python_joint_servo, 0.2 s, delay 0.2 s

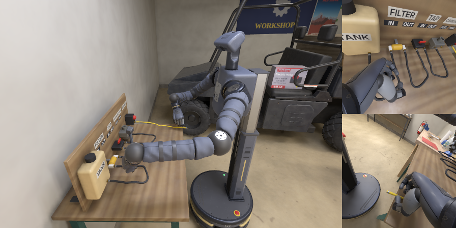R joints 35 38 -53 116 83 -79 -31, 335 -66 22, -22 -2 -97, -10 99 0, 10, tips 17 29 107, 17 65 108, 7 44 74, -10 40 66, -21 39 60. L joints 57 61 -50 59 110 -78 11, 563 416 117, -32 -70 -64, -91 3 42, 11, tips 18 -28 107, 17 -65 108, 7 -43 74, -10 -40 66, -22 -39 59. Torso joints 741. Base. Camera 375 1025 655, 4 -90 -44, -100 -3 -2
right.servo_j([0.615, 0.671, -0.927, 2.031, 1.441, -1.382, -0.547])
right.gripper.move(0.010)
right.move_thumb(0.017, 0.029, 0.107)
right.move_index(0.017, 0.065, 0.108)
right.move_middle(0.007, 0.044, 0.074)
right.move_ring(-0.010, 0.040, 0.066)
right.move_little(-0.021, 0.039, 0.060)
left.servo_j([0.999, 1.068, -0.880, 1.035, 1.920, -1.367, 0.198])
left.gripper.move(0.011)
left.move_thumb(0.018, -0.028, 0.107)
left.move_index(0.017, -0.065, 0.108)
left.move_middle(0.007, -0.043, 0.074)
left.move_ring(-0.010, -0.040, 0.066)
left.move_little(-0.022, -0.039, 0.059)
torso.move(0.741)
base.move(0.000, 0.000, 0.000)

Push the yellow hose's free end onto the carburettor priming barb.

right.servo_j([0.597, 0.672, -0.936, 2.018, 1.427, -1.366, -0.566])
right.gripper.move(0.011)
right.move_index(0.017, 0.066, 0.108)
right.move_little(-0.021, 0.039, 0.059)
left.servo_j([0.999, 1.068, -0.882, 1.039, 1.918, -1.366, 0.201])
left.move_little(-0.021, -0.039, 0.059)
